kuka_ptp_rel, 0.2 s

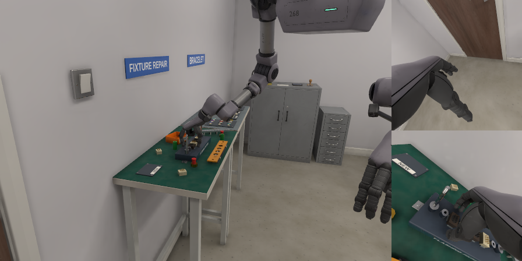R joints -31 13 94 -29 -49 80, 245 -425 53, -1 0 -100, 57 -82 0, 56, tips 15 11 124, 24 82 125, 5 82 125, -11 40 66, -27 37 59. L joints -20 22 121 13 -63 12, 381 348 206, 0 0 -100, -100 0 0, 96, tips 15 12 123, 26 -105 124, 5 -106 125, -16 -106 122, -40 -102 103. Torso joints 680. Base. Camera 924 469 476, -59 -75 -30, -79 62 1

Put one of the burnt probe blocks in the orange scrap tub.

R: PTP_REL {A1 0.27, A2 -0.15, A3 -0.73, A4 -0.31, A5 0.45, A6 0.25}
R: GRIP(55.6)
